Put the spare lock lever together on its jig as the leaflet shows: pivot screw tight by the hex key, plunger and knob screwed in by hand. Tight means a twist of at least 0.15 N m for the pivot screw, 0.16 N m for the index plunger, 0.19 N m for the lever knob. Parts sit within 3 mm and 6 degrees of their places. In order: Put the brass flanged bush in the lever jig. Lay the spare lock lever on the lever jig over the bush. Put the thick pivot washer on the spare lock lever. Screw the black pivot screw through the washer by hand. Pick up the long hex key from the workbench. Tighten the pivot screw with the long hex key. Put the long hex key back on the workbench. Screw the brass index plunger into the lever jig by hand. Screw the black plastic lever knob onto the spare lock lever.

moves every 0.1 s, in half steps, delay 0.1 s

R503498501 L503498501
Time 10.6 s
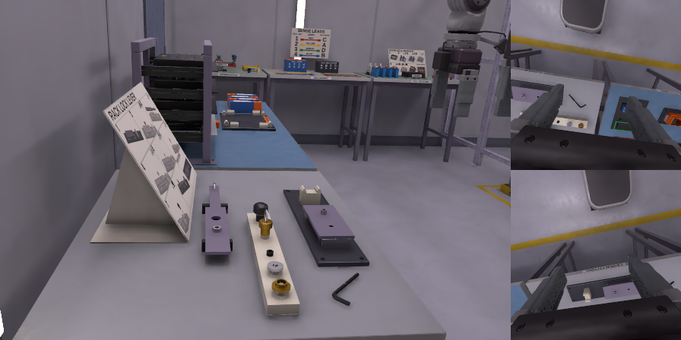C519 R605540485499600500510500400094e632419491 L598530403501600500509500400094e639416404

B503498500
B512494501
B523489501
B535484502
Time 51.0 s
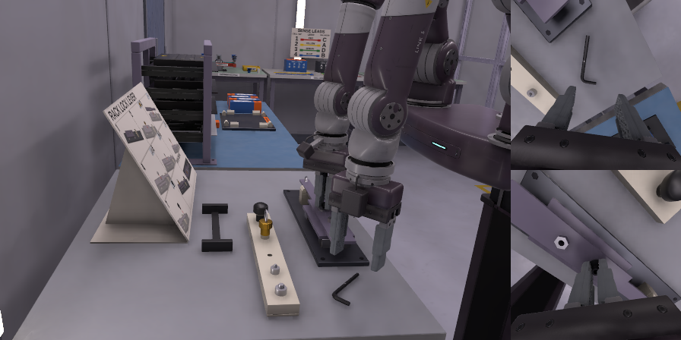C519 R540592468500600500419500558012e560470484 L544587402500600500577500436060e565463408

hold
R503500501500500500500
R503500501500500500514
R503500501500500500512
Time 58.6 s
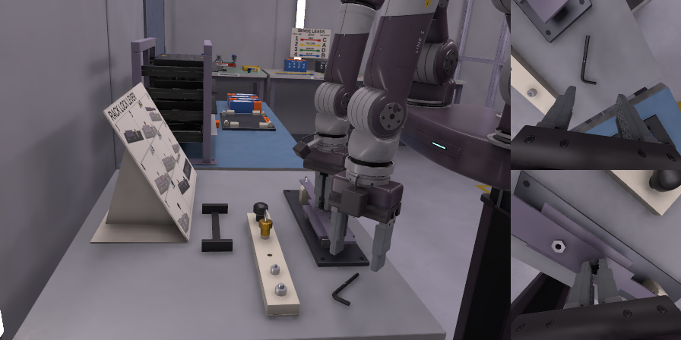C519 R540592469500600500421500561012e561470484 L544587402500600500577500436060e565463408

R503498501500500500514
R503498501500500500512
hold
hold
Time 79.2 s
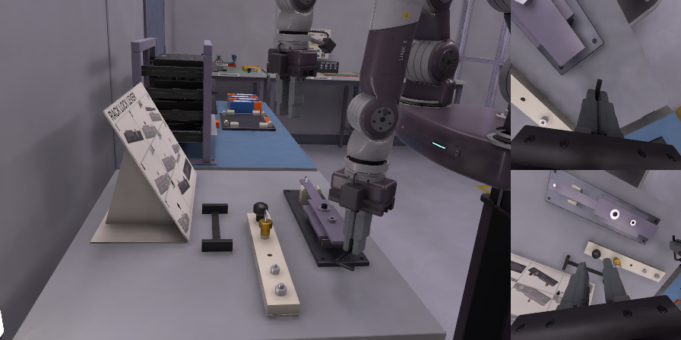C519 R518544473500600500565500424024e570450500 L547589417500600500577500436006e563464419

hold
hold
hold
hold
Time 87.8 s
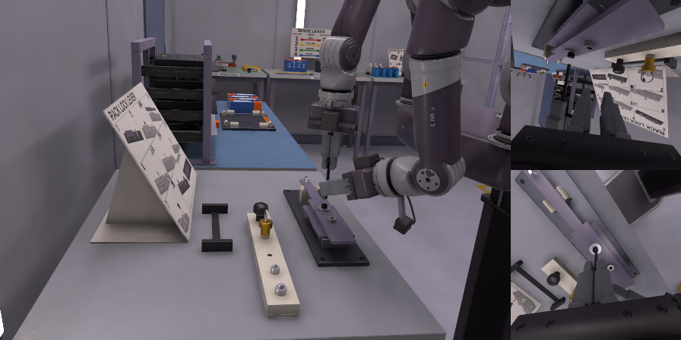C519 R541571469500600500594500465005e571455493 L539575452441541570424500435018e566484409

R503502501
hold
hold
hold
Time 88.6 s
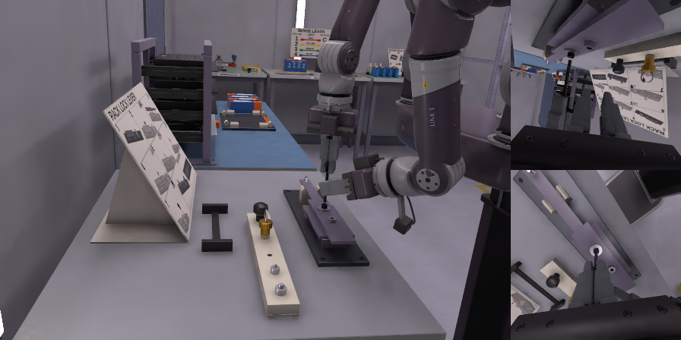C519 R540572470500600500594500465005e570456492 L539575452441541570424500435018e566484409

R503508501
R503504501
R502502499
R503502496
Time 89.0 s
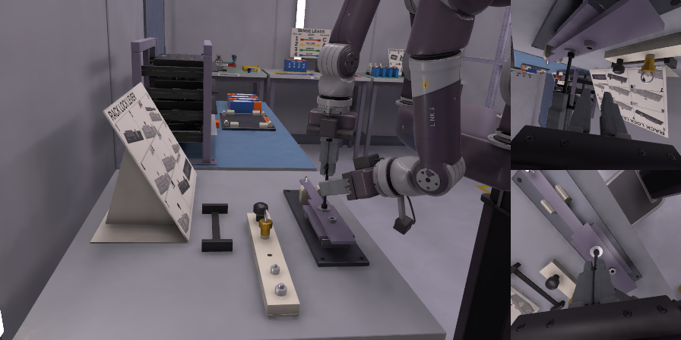C519 R540574470500600500594500465005e569457492 L539575452441541570424500435018e566484409

R502502495
hold
R503504501
R503502505500508500500
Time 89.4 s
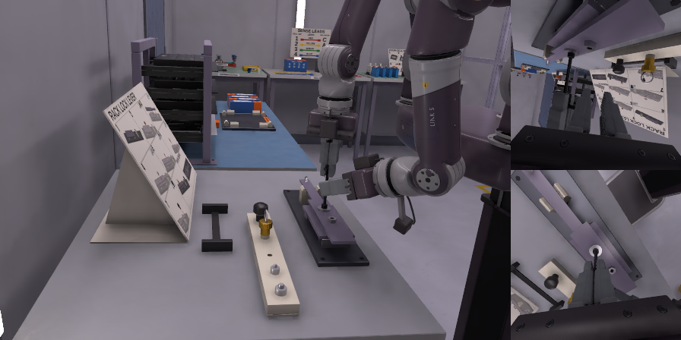C519 R540574469500600500594500465005e569457491 L539575452441541570424500435018e566484409

R503502505500546500500
R504500503501588502500
R504500503503608501500
R503498501502610499500
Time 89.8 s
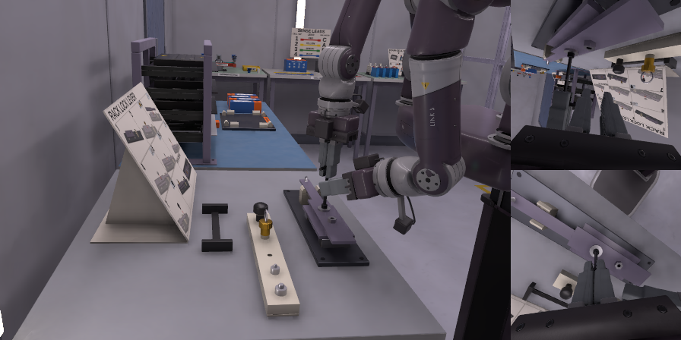C519 R540575469499600500563501423005e569458491 L539575452441541570424500435018e566484409

R503498501500612500500
R504498500500612500500
R504498500500612500500
R502498499500612500500
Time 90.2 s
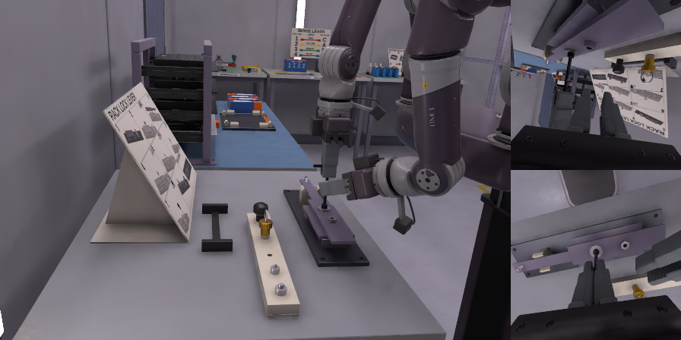C519 R541575469500600500497500400005e569458491 L539575452441541570424500435018e566484409

R502498499500612500500
R502498499500608500500
R500498500501594502500
R500498500500576500500
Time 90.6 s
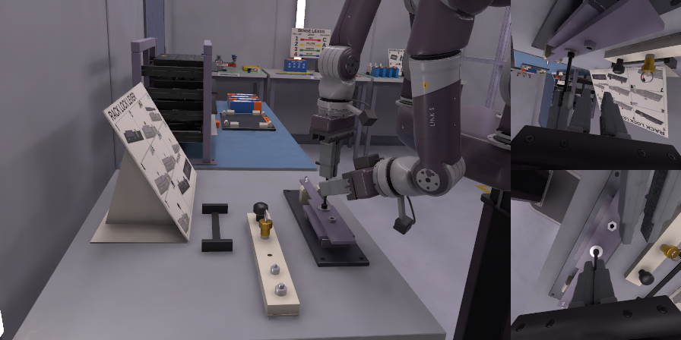C519 R541575469500600500426500433005e569458491 L539575452441541570424500435018e566484409

R501498502500558500500
R501498502501546502500
R500498500501536502500
R500498500498528501500
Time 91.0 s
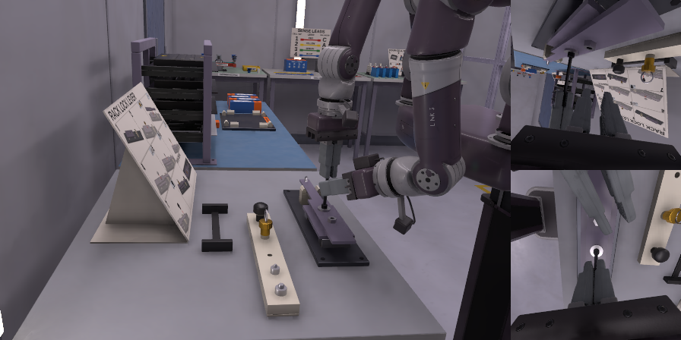C519 R540575469500600501406501467006e569458491 L539575452441541570424500435018e566484409

R500498500498516501500
hold
hold
R501498502499516503500
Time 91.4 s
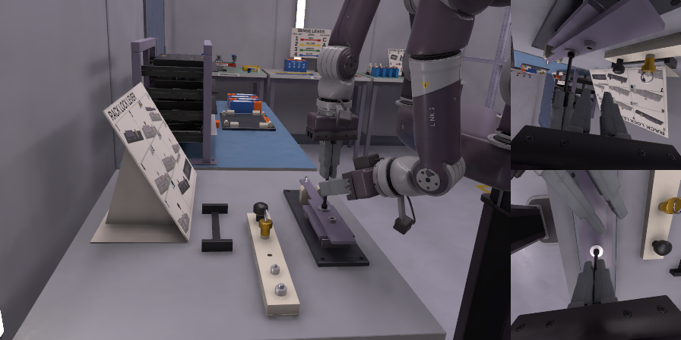C519 R540575469501600500403501476006e569458491 L539575452441541570424500435018e566484409

R500498500499528503500
R503498501501524502500
hold
hold
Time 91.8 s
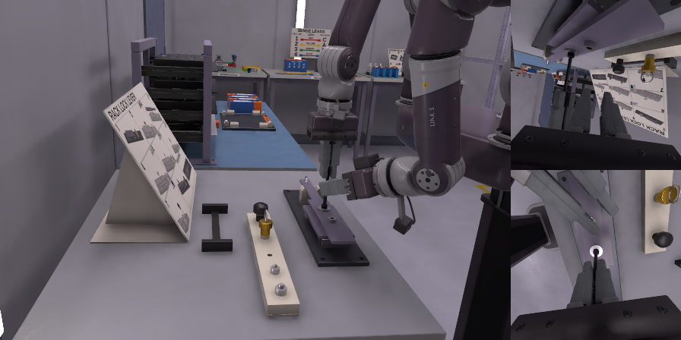C519 R540575468500600501401500489008e569458490 L539575452441541570424500435018e566484409

R501498502
R501498502498498501500
R501498502498476501500
R503496501498458501500
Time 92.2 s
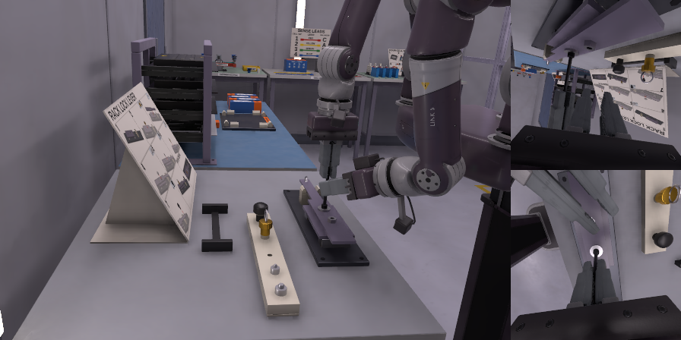C519 R540575468500600500401500486007e569458491 L539575452441541570424500435018e566484409

R503486501500468500500
R501474502500480500500
R501474502498454501500
R504490503498418501500
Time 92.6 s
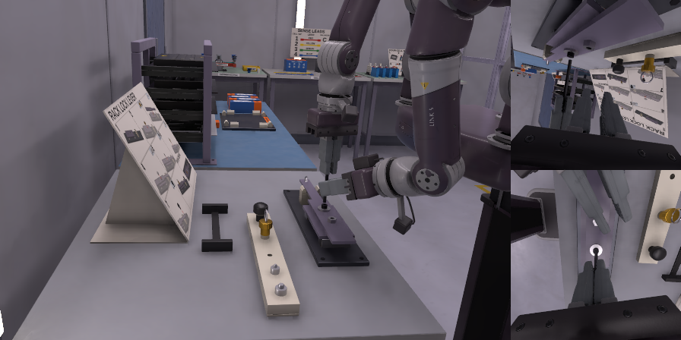C519 R540571468500600500408500461006e570457492 L539575452441541570424500435018e566484409

R501498502500398500500
R500498500500394500500
R501500502500394500500
R504500503500394500500
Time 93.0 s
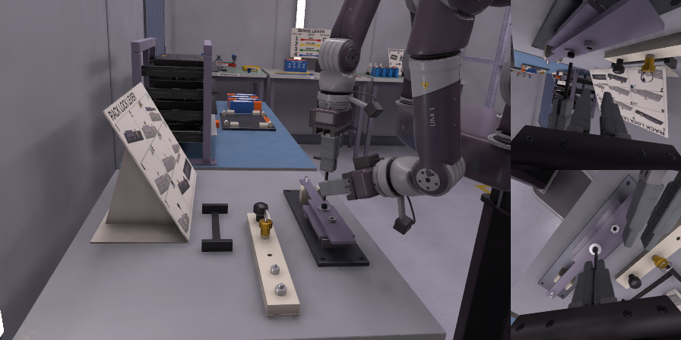C519 R540571468500600500458500409005e571456492 L539575452441541570424500435018e566484409

R504498503500394500500
R503494501500400500500
R496484500499428498500
R488470499499458498500
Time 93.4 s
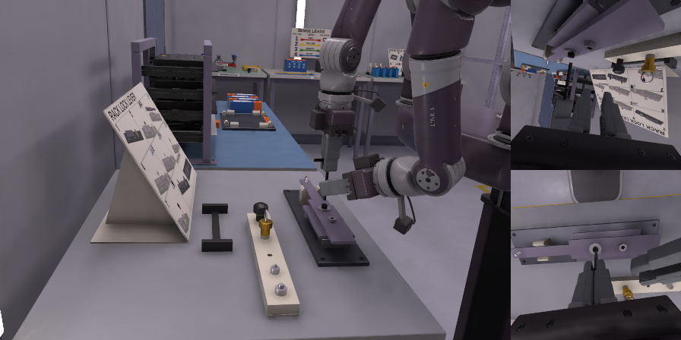C519 R540571468500600500530500405005e571456492 L539575452441541570424500435018e566484409

R487456500500470500500
R485448501500470500500 L502496504501500502500
R482446500500470500500 L503486514508500507500
R482450500500470500500 L501476524517500516500
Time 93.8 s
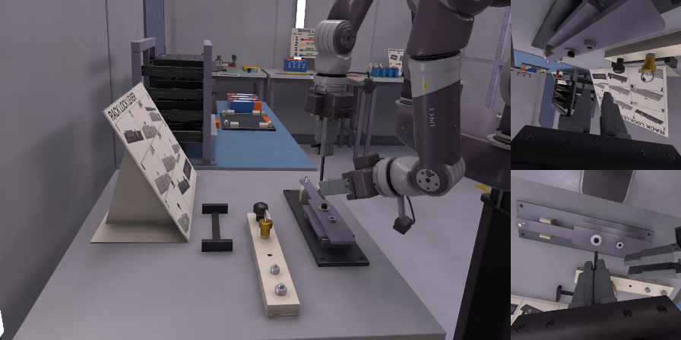C519 R537561468500600500552500414005e573452495 L539575453440539570424500435018e566484409

R484458499500474500500 L499468534524500522500
R488468499500480500500 L499462538528500526500
R494482501 L500460540531500527500
L497462539528500526500
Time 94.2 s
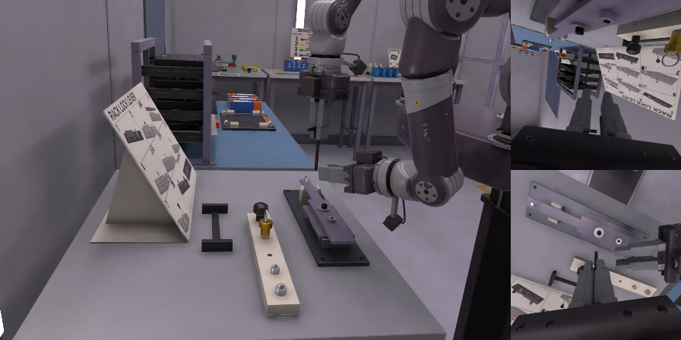C519 R534553468500600500566500425005e575449498 L538568460436517575424500435018e564490412

L487472542520500519500
L478484542512500510500
L482492531
L492496515
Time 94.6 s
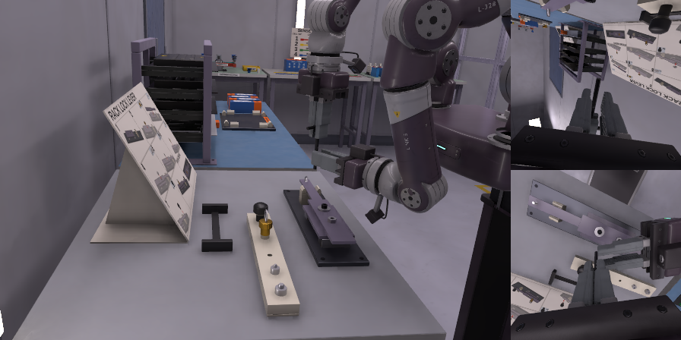C519 R533553468500600500566500425005e575449498 L535564468435500576424500435018e561496421

hold
L503498501
L503498501500500500482
R503498501
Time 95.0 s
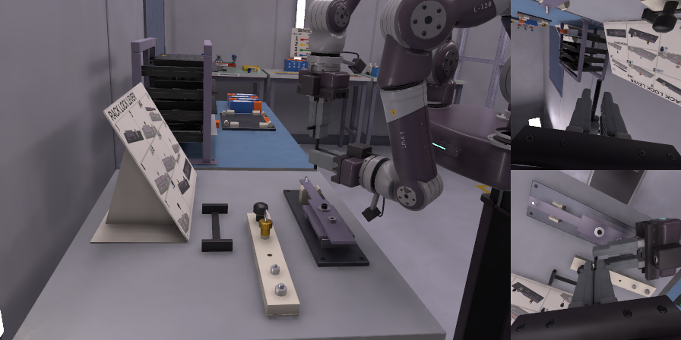C519 R533553468500600500566500425005e575449498 L534563469435500576424500435018e561496424

hold
hold
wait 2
R503498501500500500518
hold
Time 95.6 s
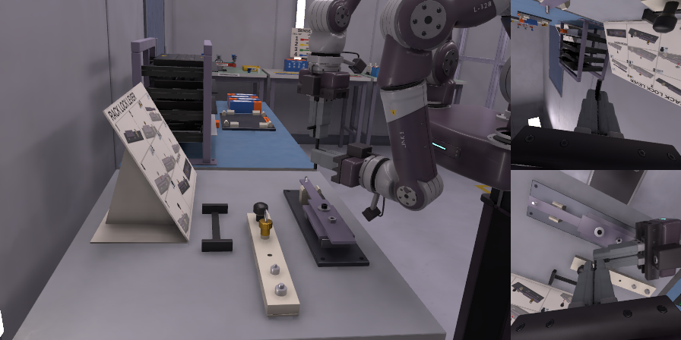C519 R534553468500600500566500425005e575449498 L534563469435500576424501435006e561496424

hold
hold
R500488500
R500468500
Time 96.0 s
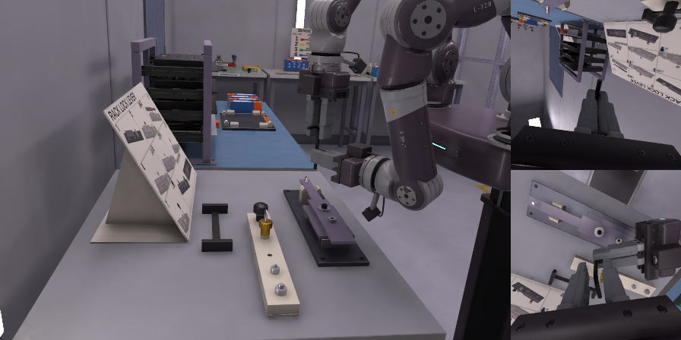C519 R534553468500600500566500425023e575449498 L534564469435500576424500435006e561496424

R503454501
R503450501
R503460501500476500500 L497500495498496496500
R503480501500434500500 L485502483495488489500
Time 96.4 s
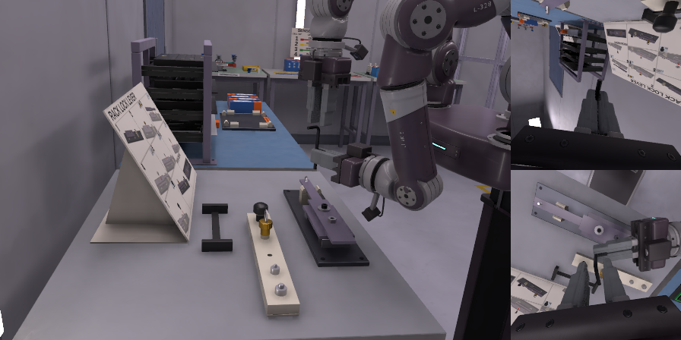C519 R534545468500600500566500425023e579446501 L534563469435500576424500435006e561496424

R500494500500404500500 L476504474494480483500
R501500502500394500500 L472506469493474477500
R503500501500414500500 L472506465492470475500
R503498501500458500500 L474506466494470474500
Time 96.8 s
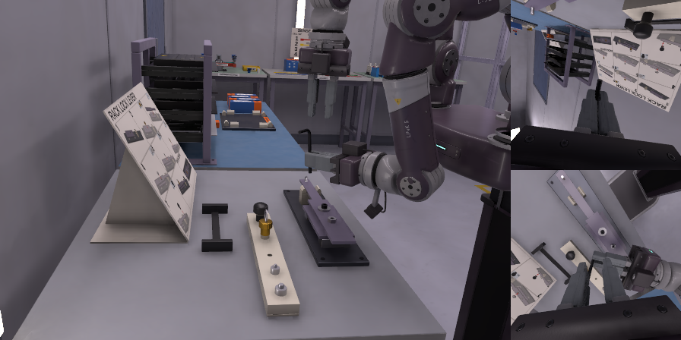C519 R533542468500600500597500476023e580446501 L529565464427511567433506426006e561491424

L477506467494470474500
R503498501500500500500 L477508467496470473500
L480508468498470474500
L484508468498470474500
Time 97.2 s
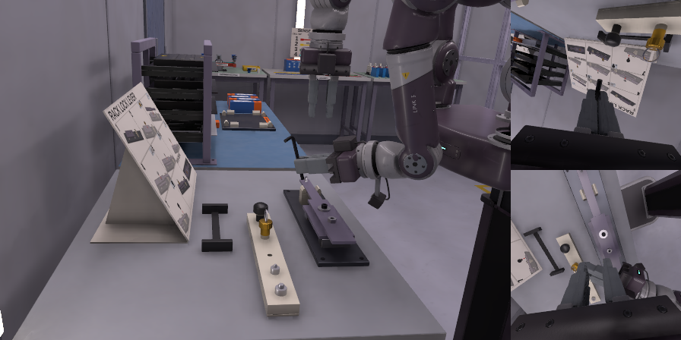C519 R533542468500600500600500494023e580446501 L524567457418529550452513413006e563482428

L488508466498470474500
L490510467500470473500
L493510468502470472500
L496510469502470472500
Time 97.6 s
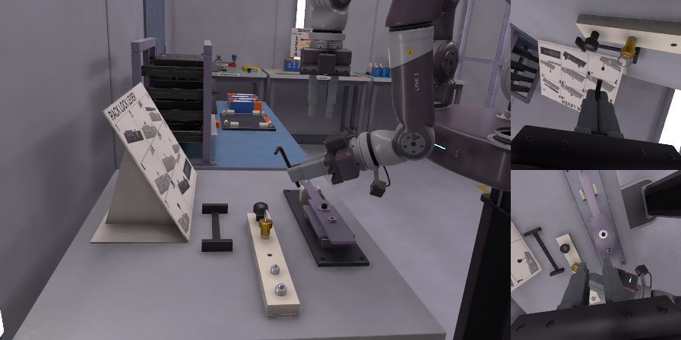C519 R534542468500600500600500494023e580446501 L520569450416545532475520405006e566474431

L499510467502470472500
L502510468504472471500
L505512469503474470500
L507512468505474469500
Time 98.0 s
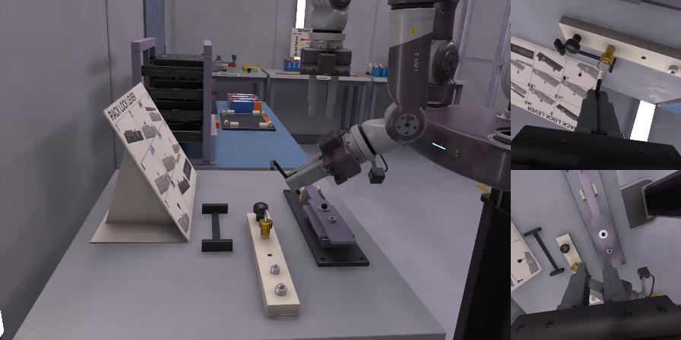C519 R533542468500600500600500494023e580446501 L519572443422561516499524403006e569468433

L513512467506474471500
L517514467507476470500
L522516467507478468500
L524516468507478468500
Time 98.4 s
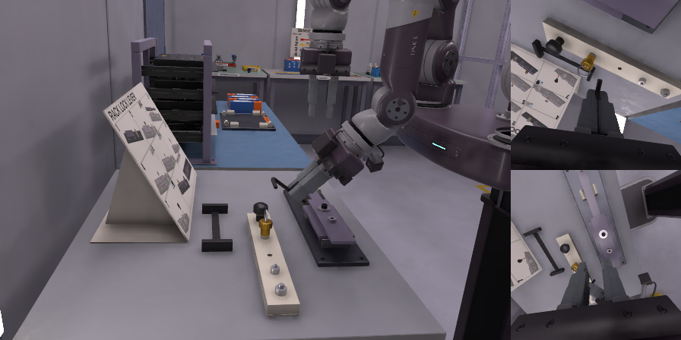C519 R533542468500600500600500494023e580446501 L521575436436577506523526406006e570462431

L527516469507478468500
L532516469507478468500
L537516471507478468500
L540516472505478469500
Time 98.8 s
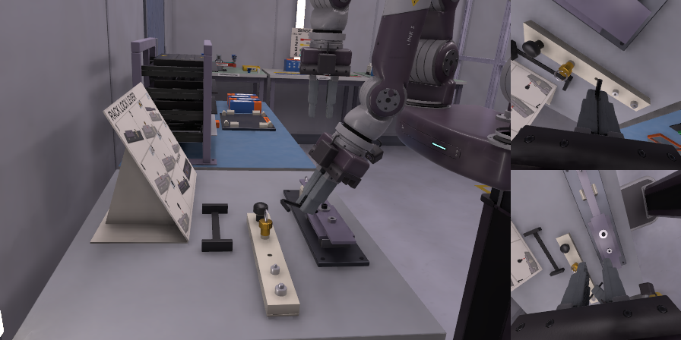C519 R533542468500600500600500494023e580446501 L526579429455590501543522413006e570460428

R496506495500494500520 L542516473506476471500
R487518486500484500500 L547516473506476471500
R479526479500478500500e485512487 L546516475506478471500e472500480
R477528476500476500500e486516489 L540514478504482476500e457498481
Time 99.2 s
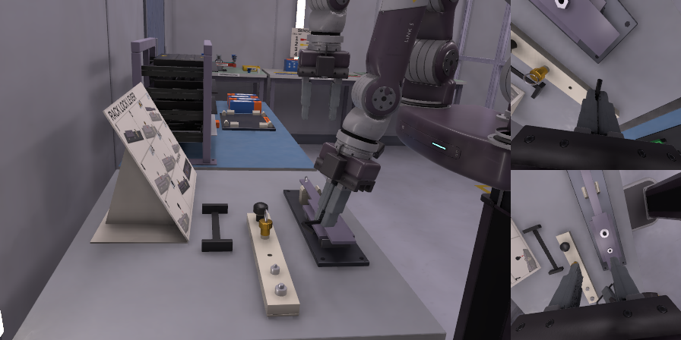C519 R532544467500600500600500499043e578447499 L535582423477597499562514422006e569460424

R477526476500476500500 L538514482504484480500
R476530474500476500500 L537512484503484483500
R473534471498472501500 L539512488503484483500
R469538468498466501500 L532510489501486484500
